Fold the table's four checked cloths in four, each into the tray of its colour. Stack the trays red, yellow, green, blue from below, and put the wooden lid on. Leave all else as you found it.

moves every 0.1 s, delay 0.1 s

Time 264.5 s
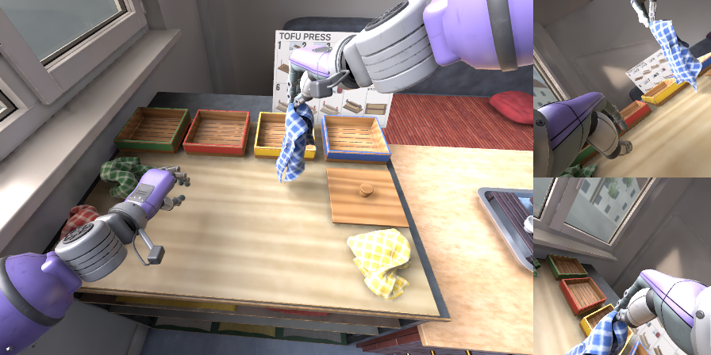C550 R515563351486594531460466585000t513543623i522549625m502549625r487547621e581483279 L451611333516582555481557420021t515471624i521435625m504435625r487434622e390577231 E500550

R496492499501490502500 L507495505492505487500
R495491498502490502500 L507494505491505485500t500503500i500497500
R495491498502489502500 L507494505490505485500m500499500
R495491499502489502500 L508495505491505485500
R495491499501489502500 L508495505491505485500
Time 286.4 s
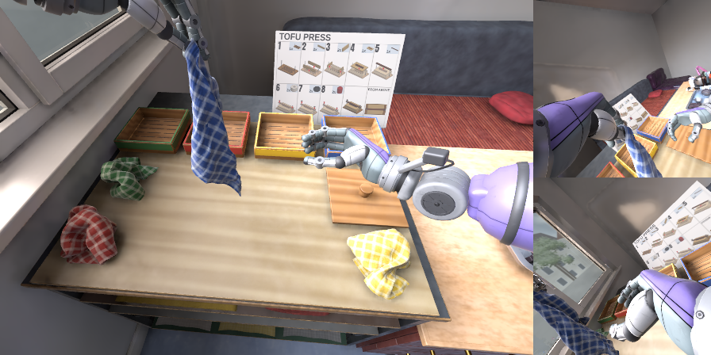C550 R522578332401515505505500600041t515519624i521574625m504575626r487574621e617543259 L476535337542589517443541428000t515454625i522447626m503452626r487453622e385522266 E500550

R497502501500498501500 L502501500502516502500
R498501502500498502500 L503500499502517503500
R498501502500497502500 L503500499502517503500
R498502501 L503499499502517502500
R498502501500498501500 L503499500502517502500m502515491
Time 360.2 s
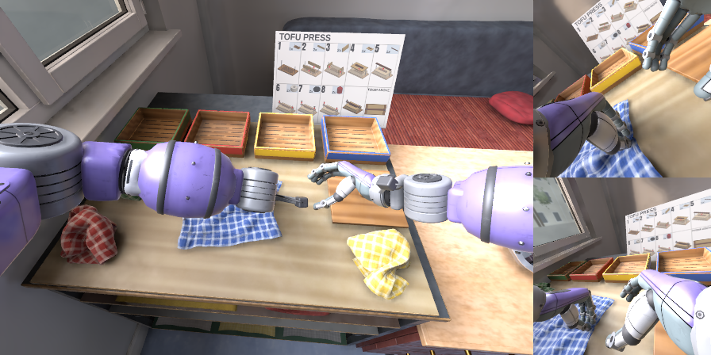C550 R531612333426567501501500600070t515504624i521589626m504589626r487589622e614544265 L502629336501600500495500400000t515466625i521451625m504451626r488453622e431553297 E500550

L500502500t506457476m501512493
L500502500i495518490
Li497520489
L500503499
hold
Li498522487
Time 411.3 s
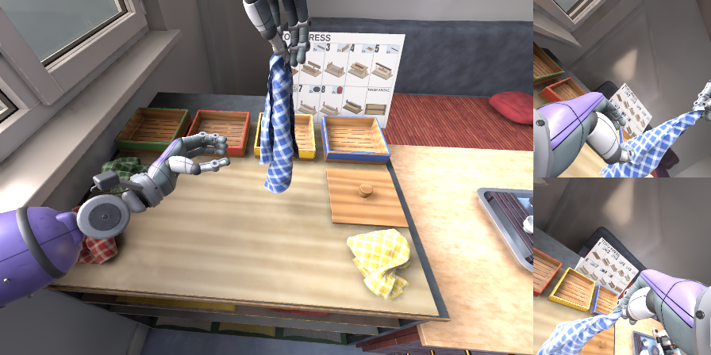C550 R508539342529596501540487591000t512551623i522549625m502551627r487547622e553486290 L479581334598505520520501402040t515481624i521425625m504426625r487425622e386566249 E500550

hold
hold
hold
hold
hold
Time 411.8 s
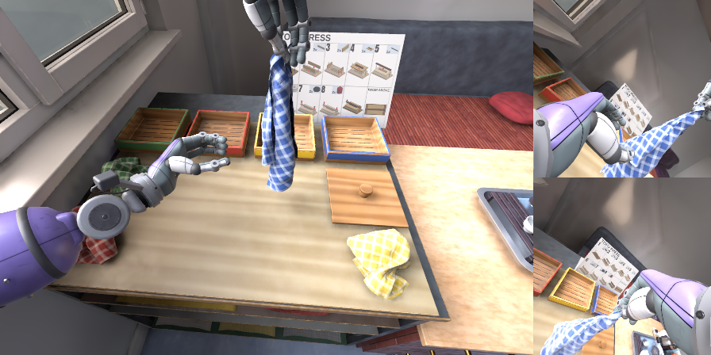C550 R508539342529596501540487591000t512551623i522549625m502551627r487547622e553486290 L479581334598505520520501402040t515481624i521425625m504426625r487425622e386566249 E500550

hold
hold
hold
hold
hold
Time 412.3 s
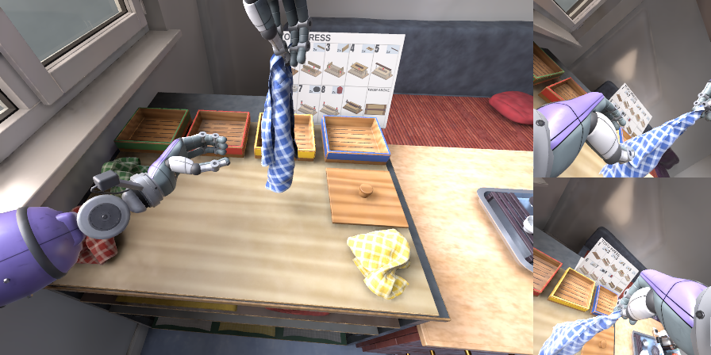C550 R508539342529596501540487591000t512551623i522549625m502551627r487547622e553486290 L479581334598505520520501402040t515481624i521425625m504426625r487425622e386566249 E500550

hold
hold
hold
hold
hold
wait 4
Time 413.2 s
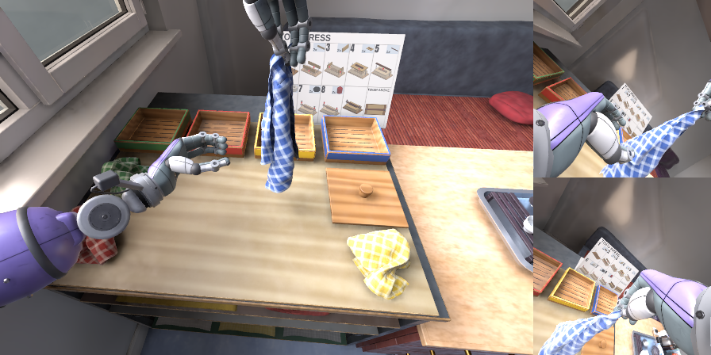C550 R508539342529596501540487591000t512551623i522549625m502551627r487547622e553486290 L479581334598505520520501402040t515481624i521425625m504426625r487425622e386566249 E500550

hold
hold
hold
hold
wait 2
R501500501500503500500 L501499499500499500500t500499500i500501500m500502500r500502500
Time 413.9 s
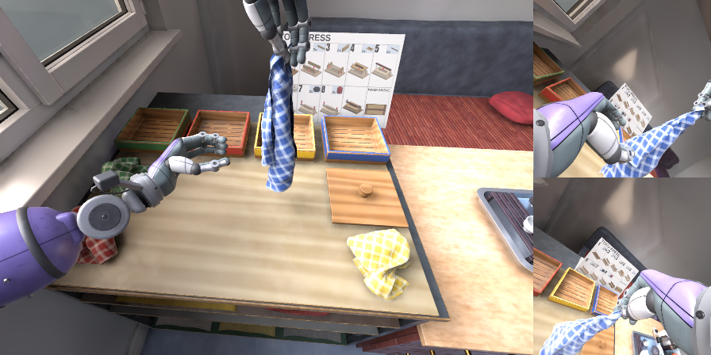C550 R508539342529596501540487591000t512551623i522549625m502551627r487547622e553486290 L479581334598505520520501402040t515481624i521425625m504426625r487425622e386566249 E500550

R502500501500507500500 L503499497500497500500t500495500i500505500m500505500r500505500
R503501502500512500500 L505498496500494500500
R504501502500516500500 L505498495500492500500t500499500i501500500m500501500
R504501502500517501500 L506498495500491500500t500492498i500504499m500503499
R504501502500517501500 L506499494499491500500t500499500i500501500m500501500
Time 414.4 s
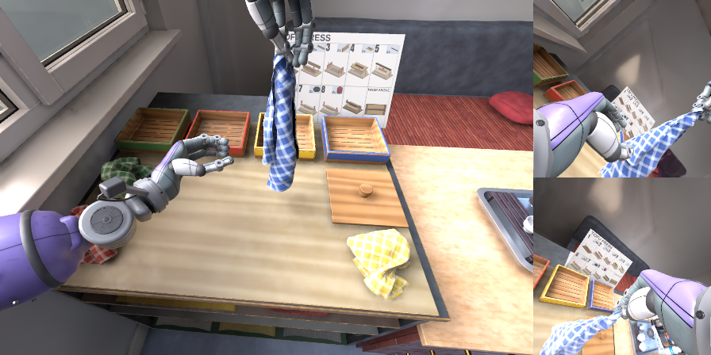C550 R509540343528596496556487582000t512551623i522549625m502551627r487547622e550488291 L480580333596505529529501404033t515477624i521429625m504430625r487430622e386564250 E500550

R504501502500517501500 L507499494499491500500t500494499i500504499m500502499
R504502502500518501500 L507499494500491500500t501489498i500506499m500504499
R504501502501518501500 L507498495500491500500t500502500i500500501m500499500
R504501502501517501500e488504501 L506498495500491500500t500505501i500498501m500499501
R505501502500517501500e487502500 L507498495500491500500t499508502
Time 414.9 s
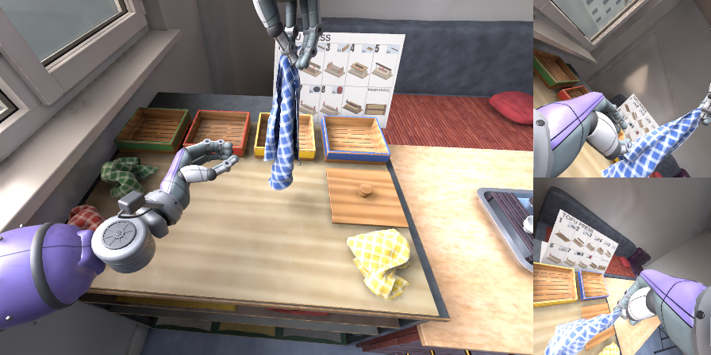C550 R511540343523597489579488561000t512551623i522550626m502551627r487547622e544491293 L483579330590505544544500410022t516470623i521433625m504432624r487430622e388566252 E500550

R505501502500517501500e488503500 L507498494500492500500
R504502502500517501500e486504500 L507498494500492500500
R504502502500517501500e485501497 L507499494500491500500
R505501502500518501500e483499495 L507498494500491500500
R505500501501518501500e483499496 L507498495500491500500
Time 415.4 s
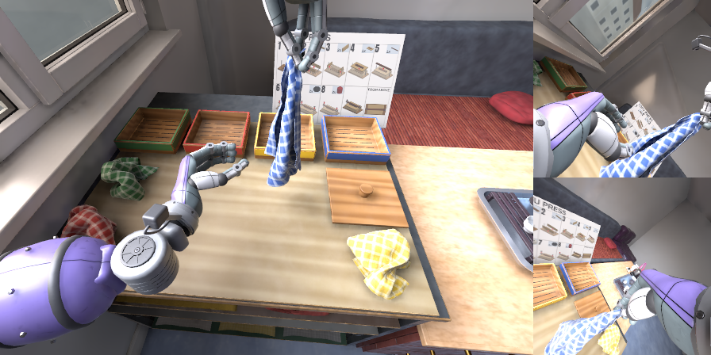C550 R513541344516597482594490534000t512551623i522550626m502551627r487547622e537493292 L486578328582505558558500418030t515476625i521431625m504431625r487430622e393572254 E500550

R504501501500517501500e483502496 L507499495500491500500
R504501502500516501500e481503496 L507498495500491500500
R504501502500513501500m503482490e484503496 L505499496500493500500
R503500501501510501500e488502498 L504499497500495500500
R501500500501506500500
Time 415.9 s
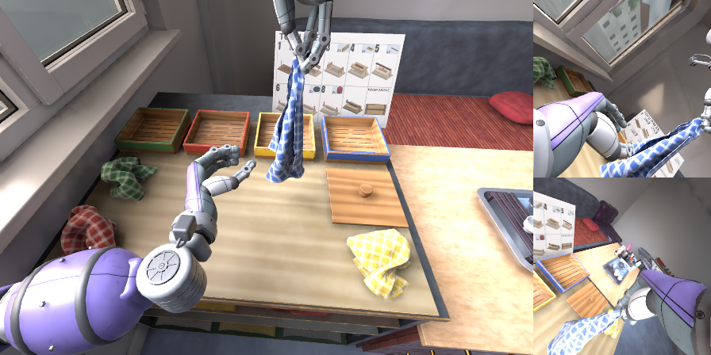C550 R515542345509597479599492507000t513551623i522550626m503552628r487547622e528493291 L489577326573506569569500427030t515476625i521431625m504431625r487430622e401580256 E500550

R500500500500502500500
hold
L500500500
hold
hold
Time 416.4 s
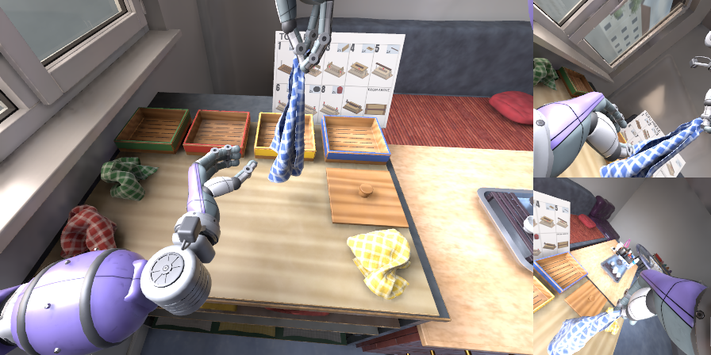C550 R515541345508598479600493504000t513551623i522550626m503552628r487547622e526494290 L490577326572506569570500428030t515476625i521431625m504431625r487430622e402581257 E500550

hold
hold
hold
hold
hold
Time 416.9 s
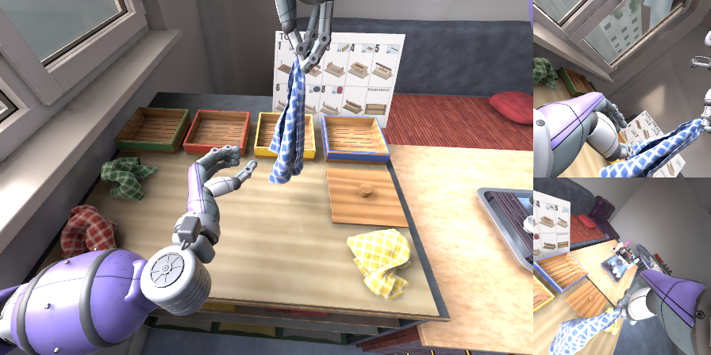C550 R515541345508598479600493504000t513551623i522550626m503552628r487547622e526494291 L490577326572506569569500428030t515476625i521431625m504431625r487430622e402581257 E500550

hold
hold
hold
hold
hold
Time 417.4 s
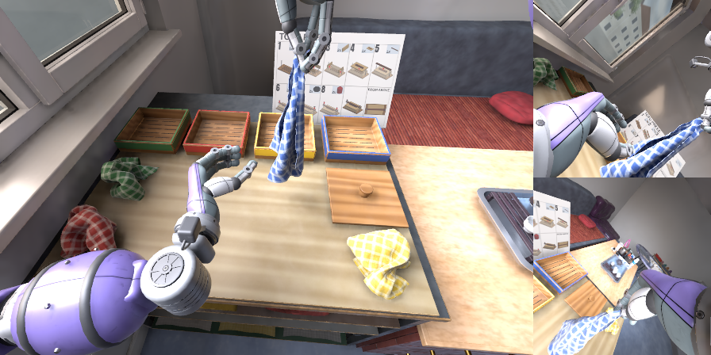C550 R515541345508598479600493504000t513551623i522550626m503552628r487547622e526494291 L490577326572506569569500428030t515476625i521431625m504431625r487430622e402581256 E500550

hold
hold
L509504499500497500500t500497500i500501500m500501500r500502500e513508506
L519508499500494500500t500492498i500503499m500502499
L531513500500491500500t500498500i500502500m500502500
L538517499500489500500m500501500
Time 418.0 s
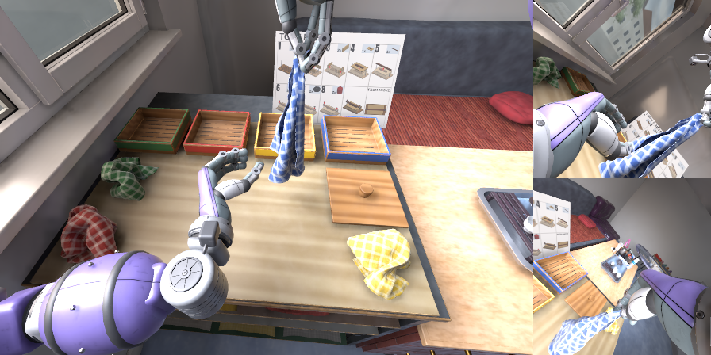C550 R515541345508598479600493504000t513551623i522550626m503552628r487547622e526494291 L493579325569505572572500431026t515473624i521432625m504432625r487432622e407585258 E500550

L540518498500487500500
L538516498500487500500e561523503
L533514499500487500500e555515502
L528512499500488500500e551510500
L522509499500488500500
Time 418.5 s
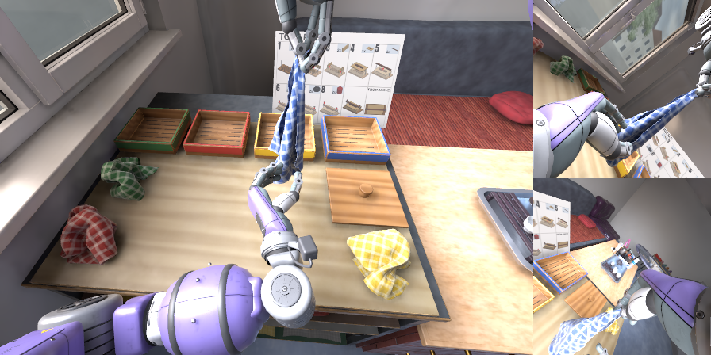C550 R515541345508598479600493504000t513551623i522550626m503552628r487547622e526494290 L512588325550505587587500450025t515473625i521433625m504433625r487432622e437598260 E500550

L518506499500489500500
L512503501500493500500
L508502503
L505501507
L505501510499500500500
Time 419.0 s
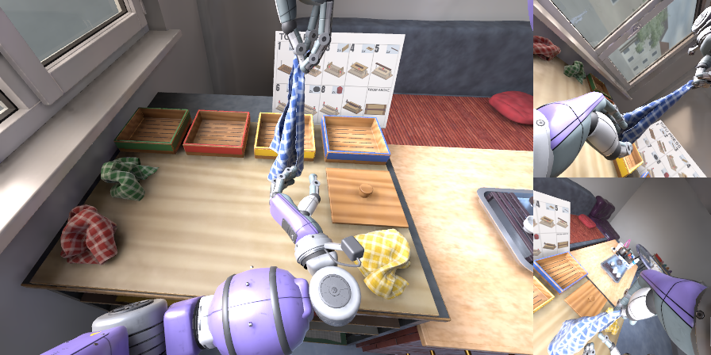C550 R515542345508598479600493504000t513551623i522550626m503552628r487547622e526494291 L519590326538505592592500462025t515473625i521433625m504433625r487432622e454600259 E500550

L505501512
L504500514
L502500516
L502500517e502494510
L501500514
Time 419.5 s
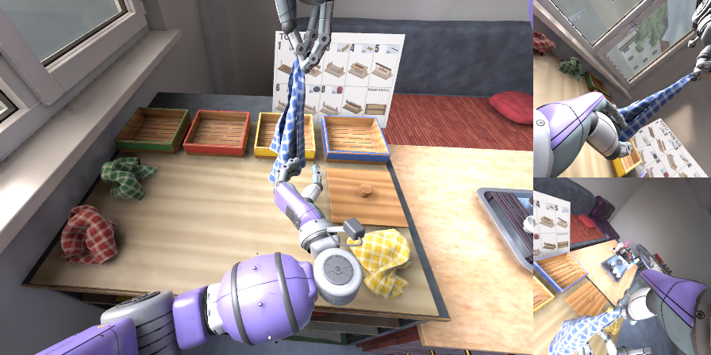C550 R515542345508598479600493504000t513551623i522550626m503552628r487547622e526494291 L521590332538506592593500462025t515473625i521433625m504433625r487432622e457599261 E500550

L501500511
L500501506
hold
hold
hold
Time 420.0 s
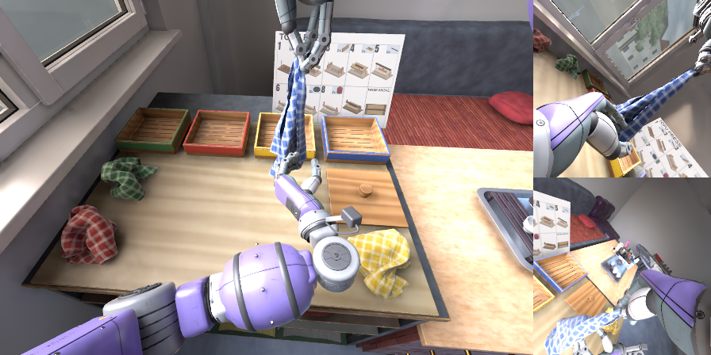C550 R515542345508598479600493504000t513551623i522550626m503552628r487547622e526494291 L522591337538506592593500462025t515473625i521433625m504433625r487432622e457598264 E500550

hold
hold
hold
hold
hold
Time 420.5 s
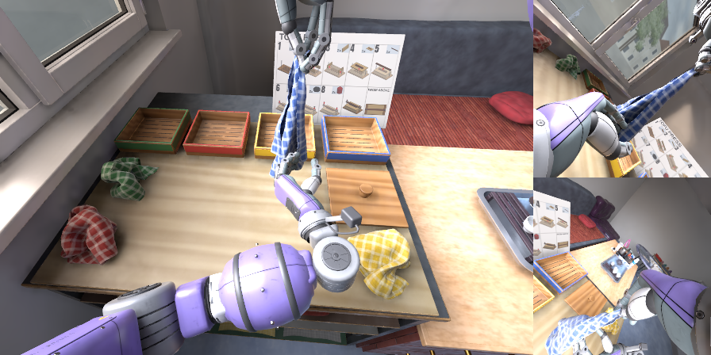C550 R515542345508598479600493504000t513551623i522550626m503552628r487547622e526494291 L521591337538506592593500462025t515473625i521433625m504433625r487432622e457598264 E500550

hold
hold
hold
L500499496498501501500
L499499491496501502500
L497498486493501503500
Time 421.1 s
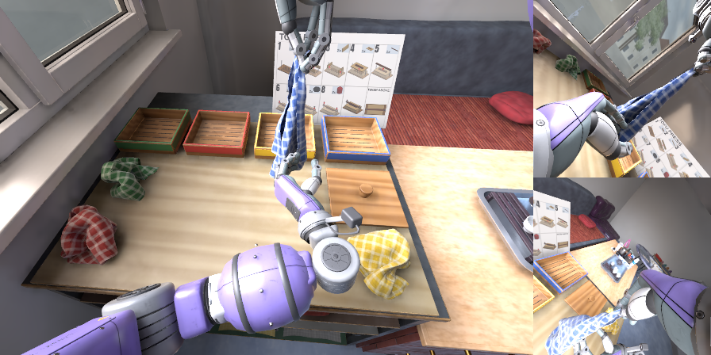C550 R515542345508598479600493504000t513551623i522550626m503552628r487547622e526494291 L521591336539508592592500461025t515473625i521433625m504433625r487432622e457598264 E500550

L495498483491502504500
L494497484490502504500
L492498486491502504500e491502498
L490497489494501503500
L488497491497501501500
